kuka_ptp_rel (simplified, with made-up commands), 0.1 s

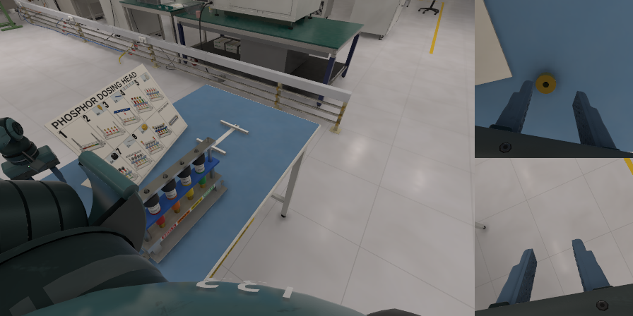R joints 91 89 -85 125 71 -74 -132, 432 -398 304, 49 -9 -86, -18 -98 0, 42. L joints 134 114 -140 46 84 -73 21, 109 769 62, 1 -2 -100, -99 16 -1, 47. Torso joints 479. Base. Head 36 45. Camera 95 48 610, 58 42 -70, 59 -81 0

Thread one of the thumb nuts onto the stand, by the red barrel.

L: PTP_REL {A1 4.21, A2 0.48, A3 -1.39, A4 -1.88, A5 -2.60, A6 -0.32, A7 1.92}
